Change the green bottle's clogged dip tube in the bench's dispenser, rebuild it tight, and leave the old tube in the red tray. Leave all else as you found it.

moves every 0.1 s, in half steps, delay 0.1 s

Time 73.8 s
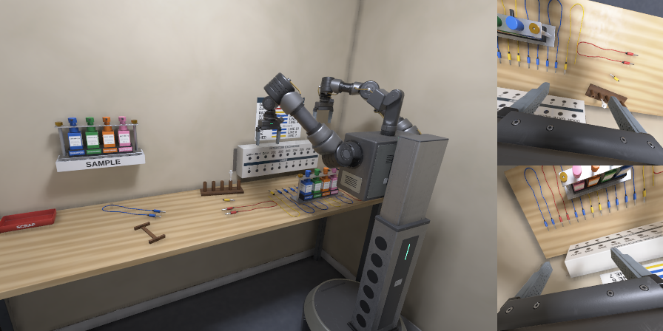C519 R621571675500600500409500458110e667517627 L531591599500600500409500458110e533516536

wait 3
Re504494507 Le496496501
hold
Re509486514 Le492492502
Re512484518 L502502500e490492502
R502502500e513480522 Le488488502
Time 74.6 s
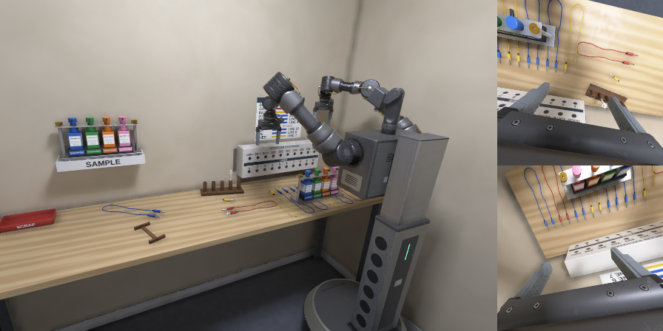C519 R621571675500600500409500458110e668514629 L531591599500600500409500458110e532514536

Re513482524 Le488488502
Re515480525 L500500500e488486502
Re518476527 Le486482503
Re519476531 Le485482505
Re519474531 Le485480505
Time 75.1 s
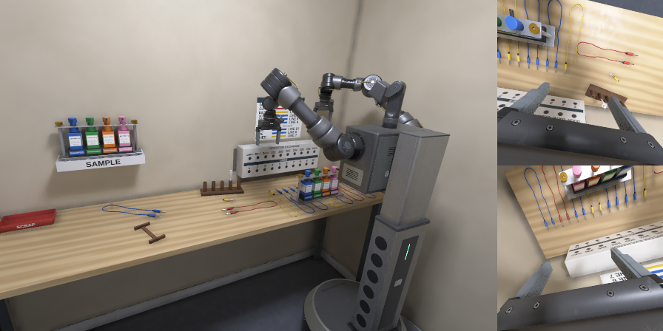C519 R621572675500600500409500458110e672509635 L531591599500600500409500458110e529510537

Re519474531 Le485480507
Re519474531 Le485478507
Re517474531 Le485478507
Re516474529 Le484478509
Re514476528 Le486478509
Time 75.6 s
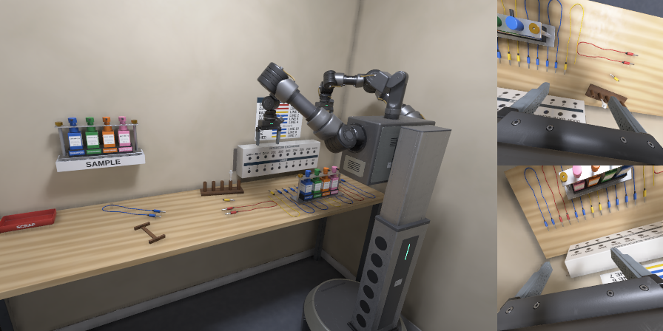C519 R621572675500600500409500458110e676503643 L531591599500600500409500458110e525505539

Re511478526 Le486478509
Re509478525 Le488478511
Re509478523 Le488478511
Re507480523 Le488478511
Re506480521 Le488478511
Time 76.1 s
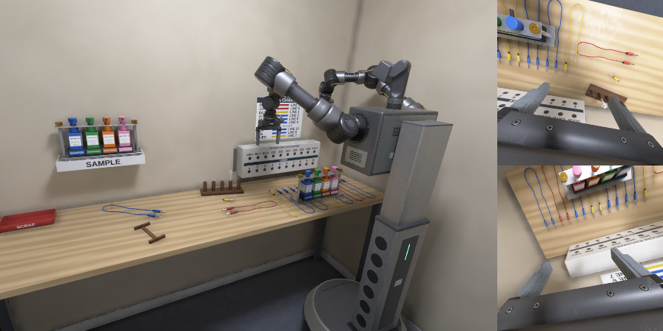C519 R621572675500600500409500458110e678497649 L531592599500600500409500458110e522500542

Re506480521 Le488480513
Re504478520 Le488480513
Re504478520 Le489478515
Re502478518 Le489476515
R500500500e502480518 Le491478514
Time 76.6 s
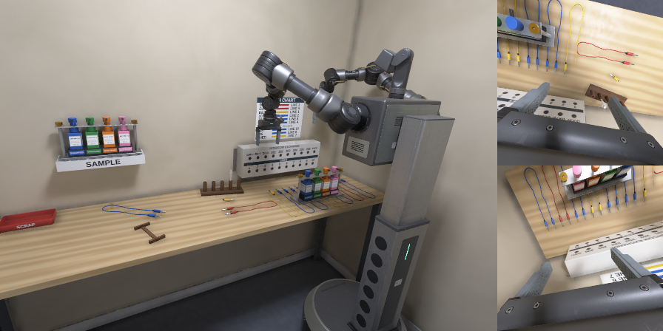C519 R621572675500600500409500458110e679492654 L531592599500600500409500458110e519494545

Re501480516 Le491478514
Re501480516 Le491480514
Re501480516 Le491480514
Re499480515 Le491480516
R500498500e498482513 Le493480516
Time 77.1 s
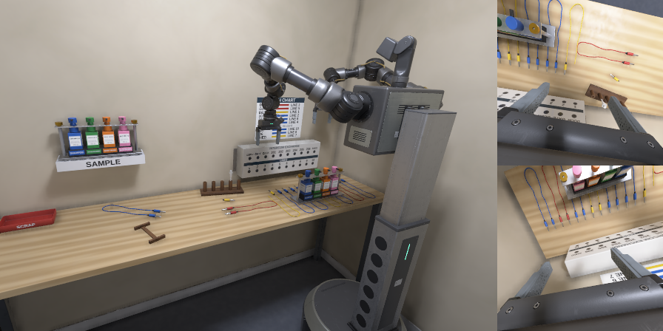C519 R621572675500600500409500458110e679487658 L531592599500600500409500458110e517489549

Re498484511 Le495482513
Re500486508 Le496486511
Re500488508 Le496488509
Re499490506 Le497490507
Re499492506 Le497490507
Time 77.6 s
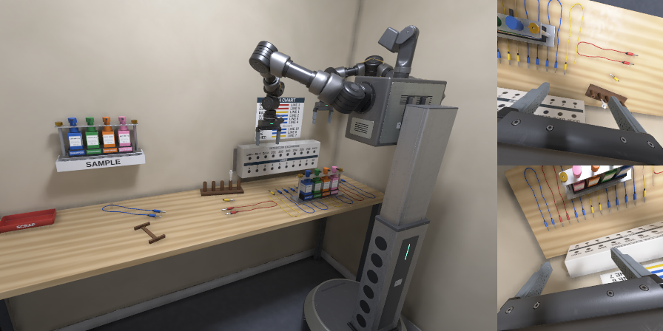C519 R621572675500600500409500458110e679484660 L531592599500600500409500458110e516485552

R502498500 L500498500
Re500494502 L500496500e499494504
Le498496502
hold
hold
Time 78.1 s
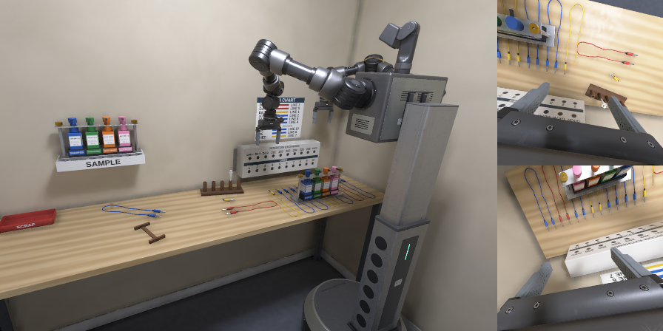C519 R621571675500600500409500458110e679483660 L531591599500600500409500458110e515484553

hold
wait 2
L498498498
L491496494500500502500
L481494488503500504500
L472492481503500504500
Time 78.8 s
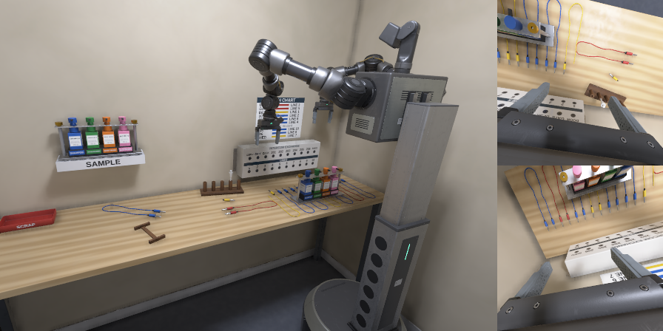C519 R621572675500600500409500458110e679483660 L529591598499600501409499458110e515484551

L462490475503500505500e495488464
L455488470503502505500e493490456
L452488465506502507500e493490444
L448490457506502507500e491496435
L447492452506502507500e491498428
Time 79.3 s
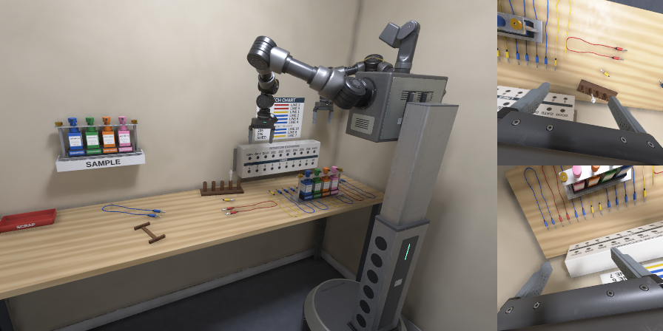C519 R621572675500600500409500458110e679483660 L518588590494600505409497459110e513482538

L448494445507504507500e492504420
L451500441507504505500e493512416
L457506437507506505500e494520411
L467516437507506503500e494534413
L478526441507510503500e496540411
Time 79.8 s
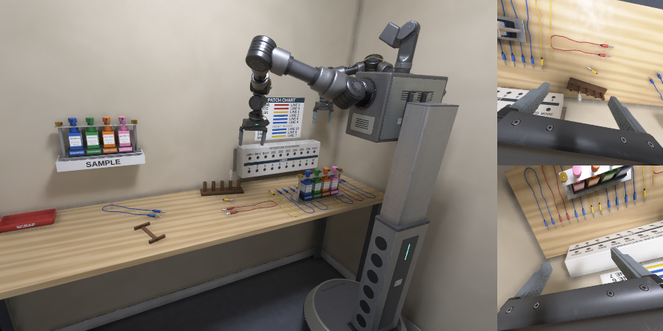C519 R621571675500600500409500458110e679483660 L507589576491599511407496463110e511486517

L491536445508512500500e499552416
L504546452508516498500e500564420
L519556465509518496500e500578431
L534562479509524494500e502588438
L550568496511528494500e503600454
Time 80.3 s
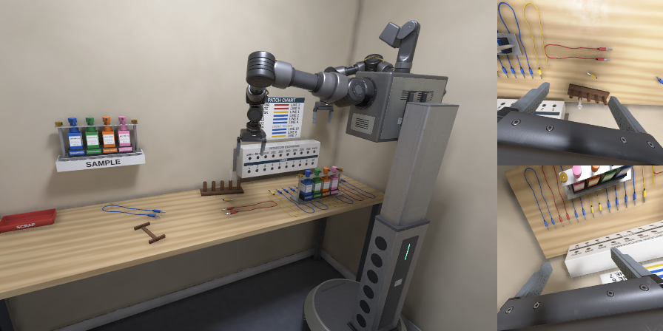C519 R621571675500600500409500458110e679482661 L509601566495598520403500477110e512503498

L568572515513534493500e503608467
Re502498500 L583570534515538493500e505612485
L596566552517544494500e505614505
L609558572520550496500e506616527
L621550583522556498500e507612545
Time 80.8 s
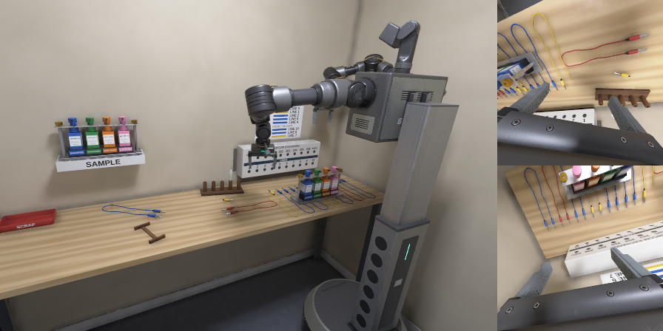C519 R621571675500600500409500458110e679482660 L530618575509594532401506512110e513531496

L629538594522560500500e507606566
L633524599523564503500e507592584
L635512601526568507500e508578600
L634504597527572513500e508562611
L628496588526576519500e510548620
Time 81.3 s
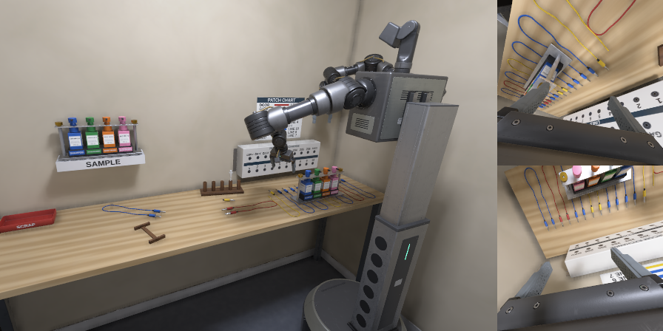C519 R621571675500600500409500458110e679482660 L562624599526588541423494563110e514553517

L620490579526580525500e514534630
L608488570527582531500e517516631
L598488560528584535500e519500631
L582488551526582539500e522484628
L579494555529580543500e530482627
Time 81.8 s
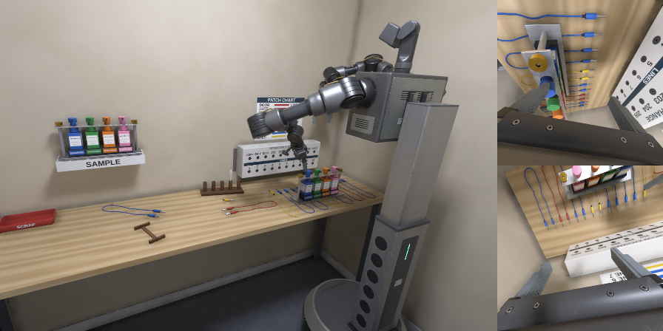C519 R620571674500600500409500458110e678482660 L585620613530588536489465593110e517554550

L572498561532576545500e534478618
L563498567533572542500e537476603
R509504513 L543498552530572545500e535466589
L515486536526568548500e531448581
R494496491 L496482521522562547500e531442573
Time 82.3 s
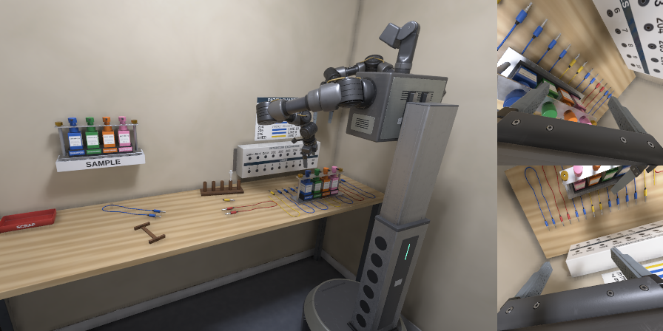C519 R622572677500600499409500458110e679482661 L598619627519590539561458567110e526544578

R491496487 L488482519520558547500e530440567
L486482523517552543500e532438559
L488482529513546542500e532442555
R506502507 L488484529510540539500e532446548
L485484526509536535500e528452539
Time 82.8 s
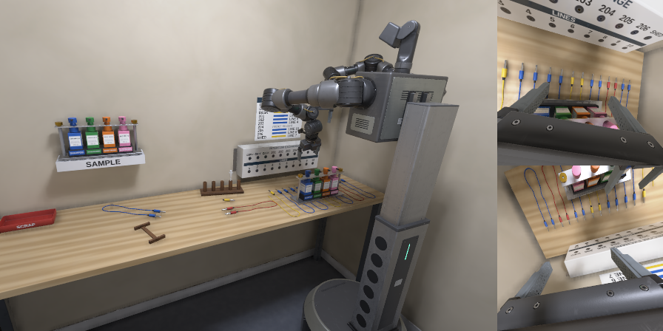C519 R621571675500600500409500458110e678482660 L594615632504589546594481528110e533530592

L483484518508530529500e524462528
L484486511505524524500e519472521
L487490507504516518500e516476517
L491492508502510512500
L497496507501506506500
